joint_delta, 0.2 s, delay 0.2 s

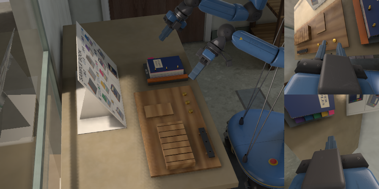R joints -5 7 110 0 -77 -86, 603 -168 109, 64 6 -76, 77 0 64, 0. L joints -29 -2 113 -37 -79 -5, 527 124 88, 68 31 -66, -25 -75 -61, 36. Torso joints 658. Base. Camera 877 1413 1109, -8 -76 -64, -99 14 -5

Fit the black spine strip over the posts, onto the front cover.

L641575466564345746500 B500500500
